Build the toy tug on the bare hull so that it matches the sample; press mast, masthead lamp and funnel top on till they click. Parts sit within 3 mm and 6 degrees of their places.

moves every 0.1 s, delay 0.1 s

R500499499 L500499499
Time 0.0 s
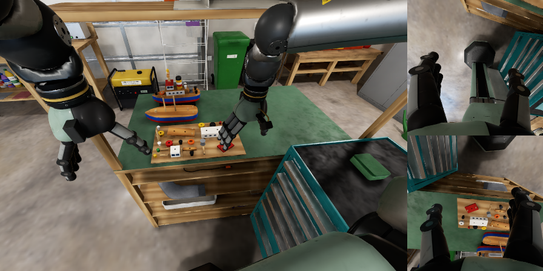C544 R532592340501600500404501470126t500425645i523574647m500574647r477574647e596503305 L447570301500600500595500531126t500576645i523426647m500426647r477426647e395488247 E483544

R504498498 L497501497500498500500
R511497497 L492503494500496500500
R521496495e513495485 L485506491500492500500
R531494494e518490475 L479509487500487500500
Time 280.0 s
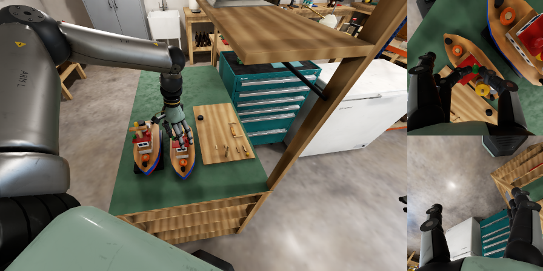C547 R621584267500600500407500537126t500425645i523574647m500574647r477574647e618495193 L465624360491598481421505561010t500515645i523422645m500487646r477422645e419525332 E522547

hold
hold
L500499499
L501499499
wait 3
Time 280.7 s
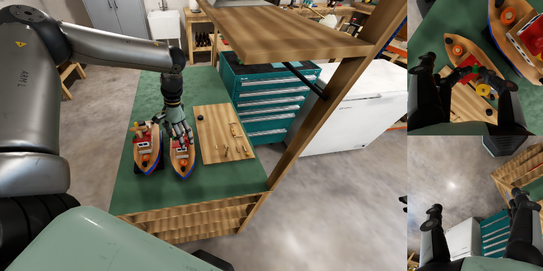C547 R621584267500600500407500537126t500425645i523574647m500574647r477574647e618495193 L466624360491598481421505561010t500515645i523422645m500487646r477422645e419524332 E522547

L499501499
L498503498
L498504498500500501500
L499505498
L499505499
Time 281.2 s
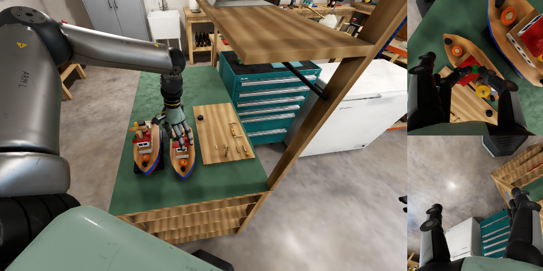C547 R621584267500600500407500537126t500425645i523574647m500574647r477574647e618495193 L465625360491598481421505561010t500515645i523422645m500487646r477422645e420525332 E522547

L499505499
L499505499
L499505499
L499505499
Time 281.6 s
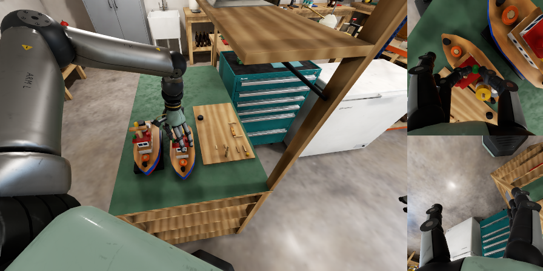C547 R621584267500600500407500537126t500425645i523574647m500574647r477574647e618495193 L465628360490598481421504561010t500515645i523422645m500487646r477422645e420527333 E522547

hold
hold
hold
Lt500495498m500507498
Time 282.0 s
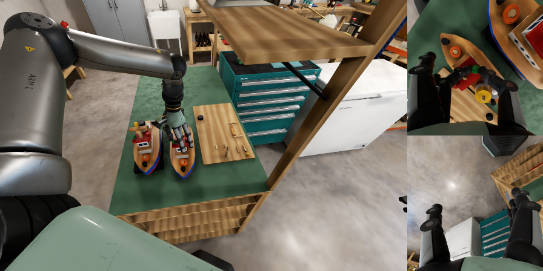C547 R621584267500600500407500537126t500425645i523574647m500574647r477574647e618495193 L465629360490598481421504561010t500515645i523422645m500487646r477422645e420527333 E522547

Lt500499500m500501500
Lt500501500m500499500
hold
Lt500501500m500499500
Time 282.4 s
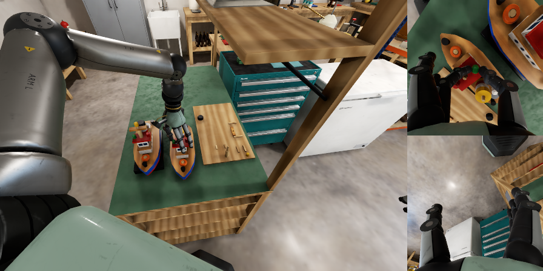C547 R621584267500600500407500537126t500425645i523574647m500574647r477574647e618495193 L465629360490598481421504561013t500516645i523422645m500486647r477422645e420527333 E522547

Lt500501500
Lt500505500m500496500
Lt500509500i500489494m500492500r500489494
Lt500507500i500486492r500484491
Li500485491r500484490
Li500487491r500486490
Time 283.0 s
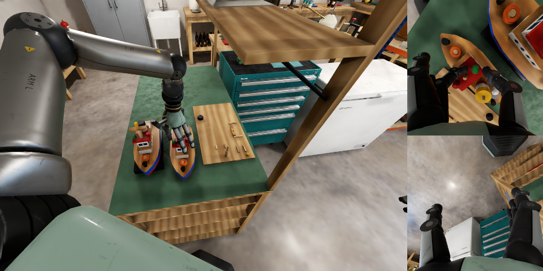C547 R621584267500600500407500537126t500425645i523574647m500574647r477574647e618495193 L465629360490598481421504561028t500524645i523410639m500478647r477408637e420527333 E522547

Li500489491r500490493
L500496499i500492493
L500488499i500495496r500497497
L507482499501501499500i500497498r500499499
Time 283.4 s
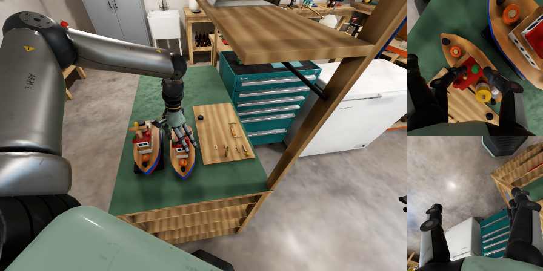C547 R621584267500600500407500537126t500425645i523574647m500574647r477574647e618495192 L465627360490598481421504561029t500524645i523399630m500477647r477399630e420526332 E522547

L523480500504504496500r500499499
L538484500506506495500e515490501
L546493500507506494500e521494504
L551500500507506493500e521499505
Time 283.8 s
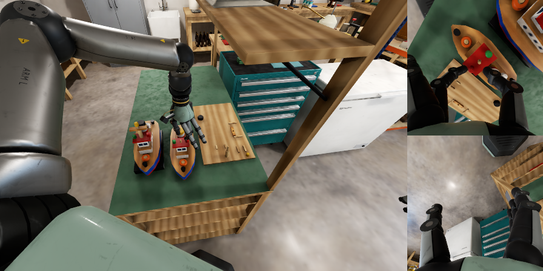C547 R622584267500600500407500537126t500425645i523574647m500574647r477574647e618495193 L478621361495599488425504566029t500524645i523397629m500477647r477398629e423523332 E522547

L550504500507507492500
L550507500507507492500
L549510500507507491500
L548513500507507491500
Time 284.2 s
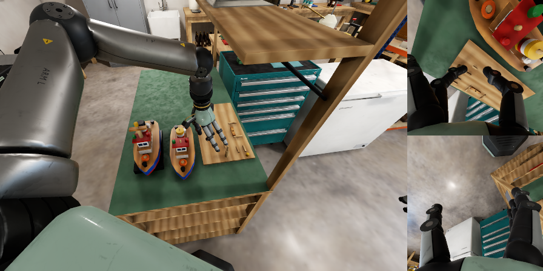C547 R621584267500600500407500537126t500425645i523574647m500574647r477574647e618495193 L500624362505600498433505574030t500524645i523397629m500477647r477397629e432524335 E522547

L547515500507506492500e525512506
L543517500506505492500e524512505
L533519500504505493500
L521518500503503495500
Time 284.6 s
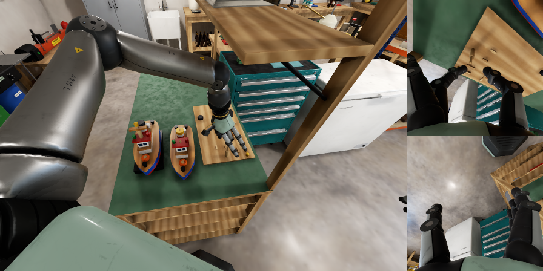C547 R621584267500600500407500537126t500425645i523574647m500574647r477574647e618495193 L520631362516598506440505580030t500524645i523397629m500477647r477397629e443529337 E522547

L510513500
L502508500501501499500
L499503499
hold
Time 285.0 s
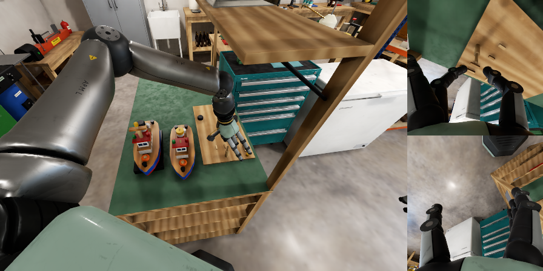C547 R621584267500600500407500537126t500425645i523574647m500574647r477574647e618495192 L525636363519598508442505582030t500524645i523397629m500477647r477397629e447533338 E522547

hold
hold
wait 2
L497499500
hold
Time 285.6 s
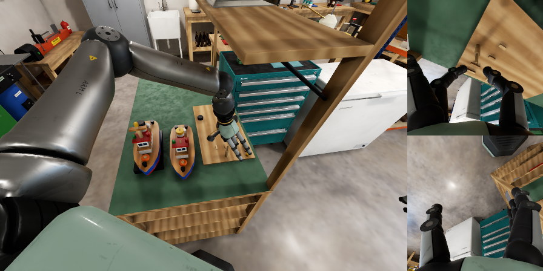C547 R621584267500600500407500537126t500425645i523574647m500574647r477574647e618495193 L525636363520598508443505582030t500524645i523397629m500477647r477397629e447534338 E522547

hold
hold
L499505499
L500511499
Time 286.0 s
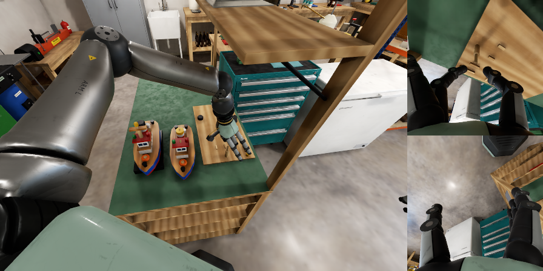C547 R621584267500600500407500537126t500425645i523574647m500574647r477574647e618495193 L525637363520598508442505582030t500524645i523397629m500477647r477397629e446534338 E522547

L500517499501499499500
L499520499
L499521499
L499519499500500500500
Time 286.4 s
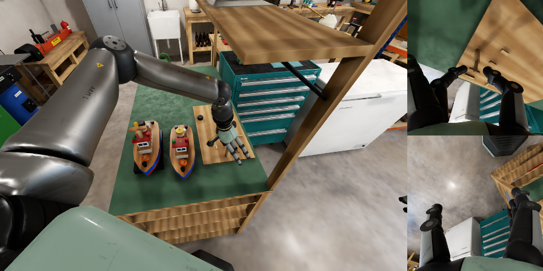C547 R621584267500600500407500537126t500425645i523574647m500574647r477574647e618495193 L525645363520598509442505581030t500524645i523397629m500477647r477397629e447538339 E522547

L499517499
L499514499
L499510499e506503500
L499506499e505502500
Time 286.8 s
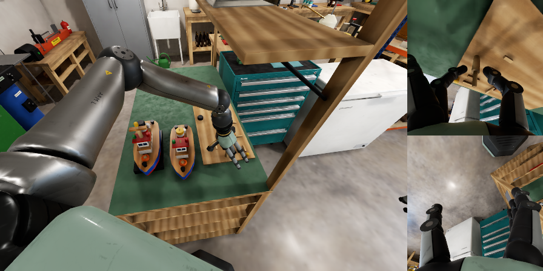C547 R621584267500600500407500537126t500425645i523574647m500574647r477574647e618495192 L525652363520598508442505581030t500524645i523397629m500477647r477397629e449543340 E522547

L499503499
hold
hold
hold
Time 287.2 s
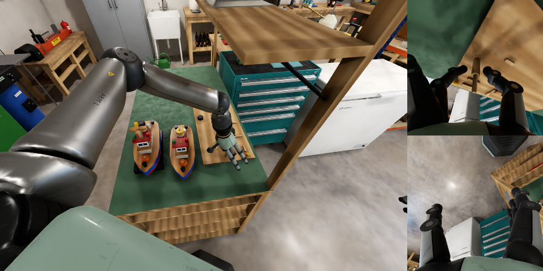C547 R621584267500600500407500537126t500425645i523574647m500574647r477574647e618495193 L525654363520598508442505581030t500524645i523397629m500477647r477397629e450544340 E522547

Lt500496500m500504500
L499499500t500494500m500506500
hold
Lt500494500m500506500
Lt500494500m500506500
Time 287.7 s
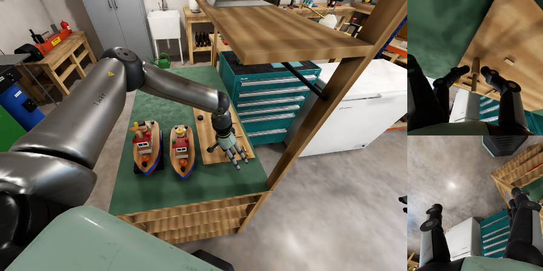C547 R621584267500600500407500537126t500425645i523574647m500574647r477574647e618495193 L525654363520598509442505581019t500520645i523397629m500483647r477397629e450544340 E522547

Lt500494500m500506500
Lt500494500m500506500
Lt500492496i500501501m500513494r500502502
Lt500484492i500504504m500525486r500506505
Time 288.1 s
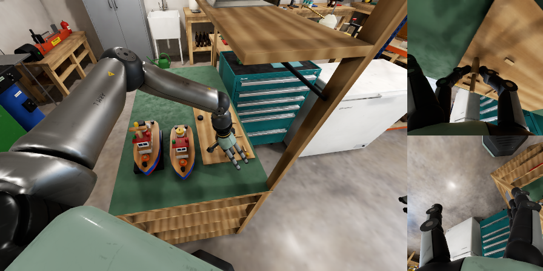C547 R621584267500600500407500537126t500425645i523574647m500574647r477574647e618495193 L525654363520598509442505581012t500515646i523397629m500486648r477398629e450544340 E522547

Lt500478488i500507506m500535479
Li500507506m500533480r500506505
L498497499t500478489i500507505r500506505
L498489499i500507505r500507505
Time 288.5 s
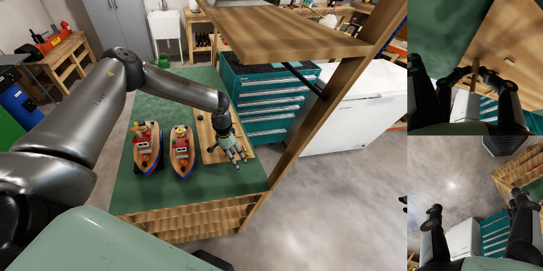C547 R621584267500600500407500537126t500425645i523574647m500574647r477574647e618495193 L525654363520598508442505581009t500514645i523404635m500487646r477404634e450544340 E522547

L497479499i500506504r500507505
L491466499i500507504r500507504
L482456499500501500500i500506504r500507504
L472456499500502500500i500506503r500506503e471472493
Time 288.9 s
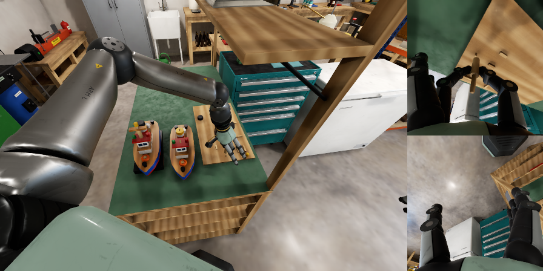C547 R621584267500600500407500537126t500425645i523574647m500574647r477574647e618495192 L522642362520598509442505581009t500514645i523412640m500487646r477412640e446539339 E522547

L464461499i500505503r500506503
L457466499500502501500
L454469499500503500500i500503501r500505502
L452472499499503500500
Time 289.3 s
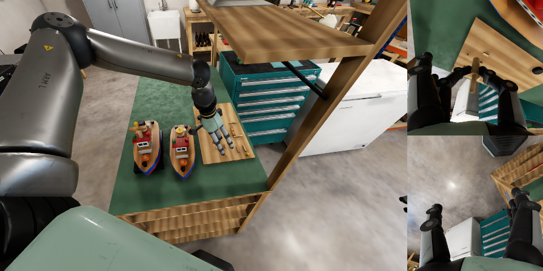C547 R621583267500600500407500537126t500425645i523574647m500574647r477574647e618495193 L507626362520598508445504583009t500514645i523418643m500487646r477419643e429528335 E522547

L450476498499502501500e457490482
L448481498500502501500i500503501r500502501e458493480
L449485498500503500500e456505480
L454493498e461515483
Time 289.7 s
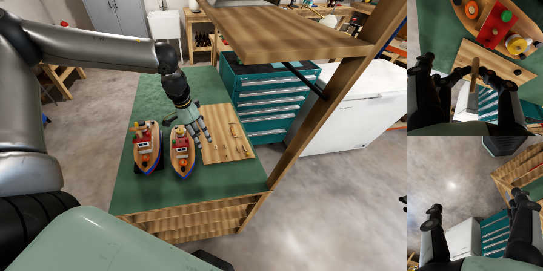C547 R621584267500600500407500537126t500425645i523574647m500574647r477574647e618495193 L485616361521598507448505585009t500514645i523421644m500487646r477422645e409524327 E522547

L463501498500501501500
L478507499500501501500
L492507499
L498505499
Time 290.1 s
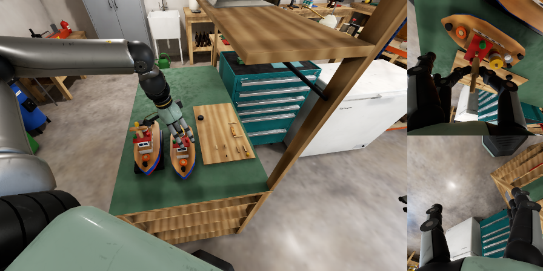C547 R622583267500600500407500537126t500425645i523574647m500574647r477574647e619495193 L472617361521598507450505586009t500514645i523422645m500487646r477423645e396529321 E522547

L500501499500500501500
hold
hold
L499499499
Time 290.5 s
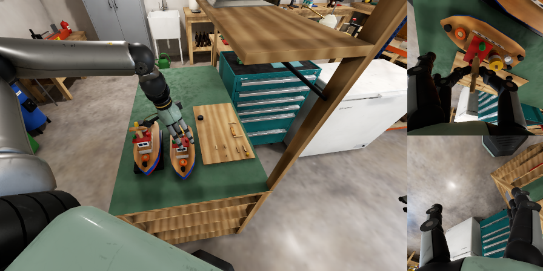C547 R622584267500600500407500537126t500425645i523574647m500574647r477574647e618495193 L472618360520598506450505586009t500514645i523422645m500487646r477423645e395530321 E522547

hold
hold
L501499499
hold
hold
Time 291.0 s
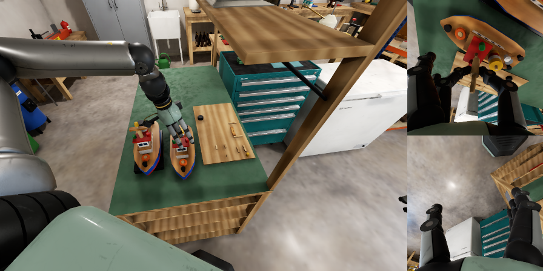C547 R622584267500600500407500537126t500425645i523574647m500574647r477574647e618495193 L472618361520598506450505586009t500514645i523422645m500487646r477423645e395530321 E522547

hold
L499501499500500499500
L499503499499500499500
L499505500498500499500
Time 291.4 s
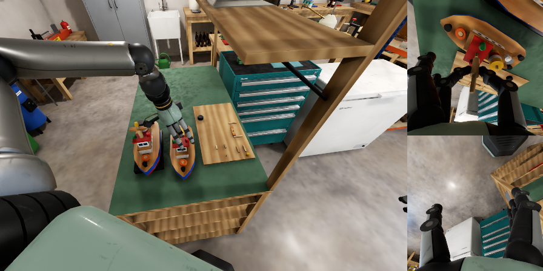C547 R622584267500600500407500537126t500425645i523574647m500574647r477574647e618495193 L472619360521598506450505586009t500514645i523422645m500487646r477423645e395530321 E522547

L500505500
L500505499499500499500
L500505499
L500505499
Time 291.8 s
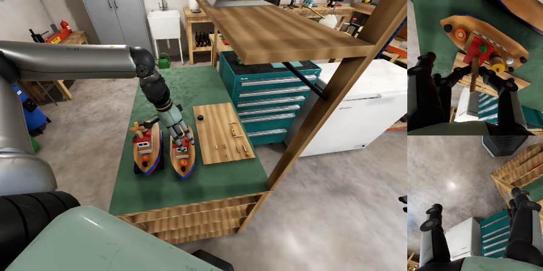C547 R622584267500600500407500537126t500425645i523574647m500574647r477574647e618495193 L472621361522597504450508586009t500514645i523422645m500487646r477423645e395532321 E522547

L500504499
L499504499
L499505499
L499505499
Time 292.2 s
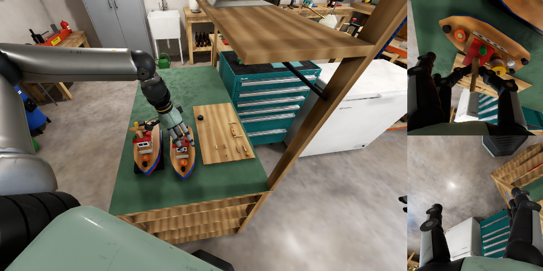C547 R622584267500600500407500537126t500425645i523574647m500574647r477574647e618495193 L472623361522597504450508586009t500514645i523422645m500487646r477423645e395532322 E522547

L500505499
L500503499
L499499499
hold
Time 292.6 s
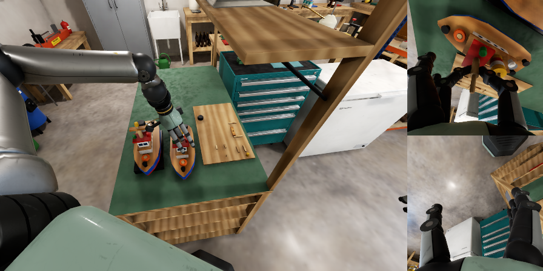C547 R622584267500600500407500537126t500425645i523574647m500574647r477574647e618495193 L472625361522597504450508586009t500514644i523422645m500487646r477423645e395533322 E522547

hold
hold
hold
hold
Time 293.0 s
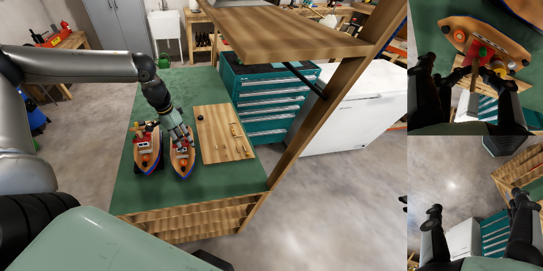C547 R622584267500600500407500537126t500425645i523574647m500574647r477574647e618495193 L472625361522597504450508586009t500514644i523422645m500487646r477423645e395533322 E522547

Lt500476487m500537477r500499500
L500502499t500472484m500541471
L500505499m500542471
L499507498
L499508498m500542470r500501500
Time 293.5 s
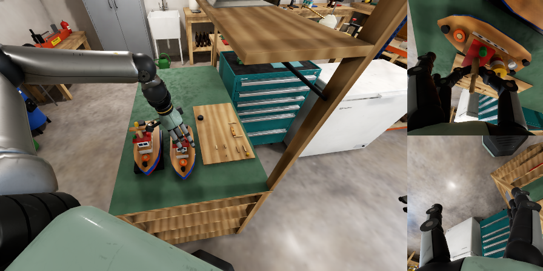C547 R622584267500600500407500537126t500425645i523574647m500574647r477574647e618495193 L472625361522597504450508586008t500513644i523422645m500487646r477422645e396533322 E522547

L498508499
L498508499
L499509498
hold
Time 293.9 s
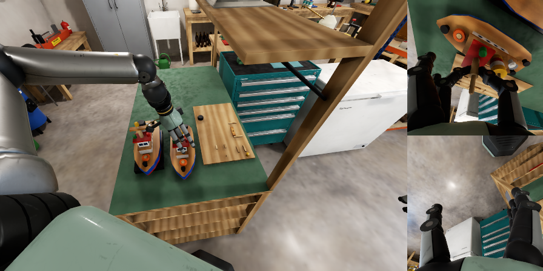C547 R622584267500600500407500537126t500425645i523574647m500574647r477574647e618495194 L472626362523597505450508586008t500513644i523422645m500487646r477423645e396534323 E522547

hold
L499502499500500500500t500474486m500540474
Lt500476488m500537478
L499502498t500478489m500535480
L499500498t500479490m500533481
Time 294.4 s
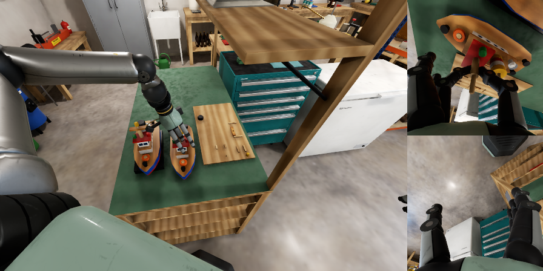C547 R622584267500600500407500537126t500425645i523574647m500574647r477574647e618495193 L472625361523597505450508586009t500513644i523422645m500487646r477423645e395534322 E522547

L499499498t500480490m500532482
Lt500481491m500531484
Lm500530484
Lt500481491
Lm500529484
Lm500529485
L500499499t500482491
L500498499
hold
L499497499500500500500
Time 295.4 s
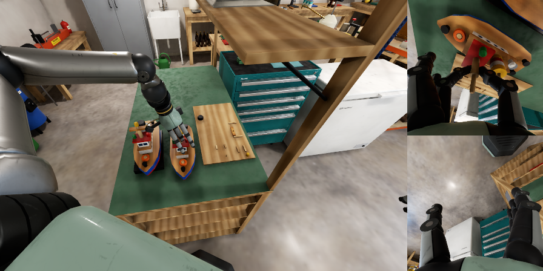C548 R622584267500600500407500537126t500425645i523574647m500574647r477574647e618495193 L472625361522597504450508586009t500514644i523422645m500487646r477423645e395534322 E522547

hold
hold
L499499499
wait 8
Lt500489495m500518492
Lt500498499m500503499
Lt500501500m500499500
hold
Lt500501500
L500500499m500500499
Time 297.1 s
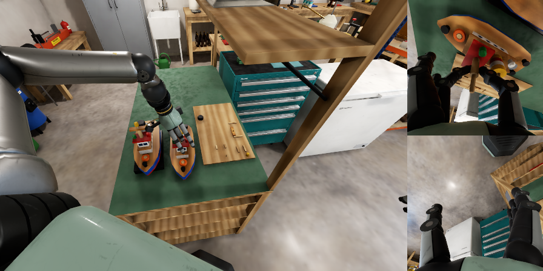C547 R622584267500600500407500537126t500425645i523574647m500574647r477574647e618495193 L472625361522597504450508586014t500516645i523422645m500484647r477423645e395534322 E522547

Lt500504500m500497500
Lt500509500i500489494m500492500r500489494
Lt500512500i500483491m500488500r500483491
Li500484490m500491500r500483490
Li500486490r500487491
Li500491493r500490492
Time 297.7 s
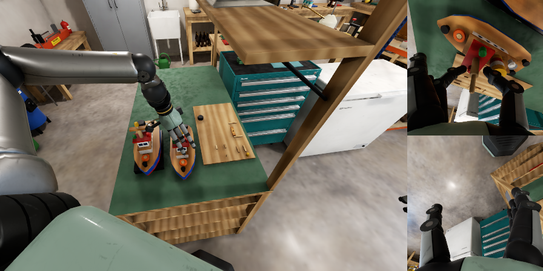C547 R622584267500600500407500537126t500425645i523574647m500574647r477574647e618495193 L472625361522597504450508586035t500527645i523406636m500474647r477407636e395534322 E522547

L499495499i500493494
L499486498
L500474498r500498498
L500462499i500496496
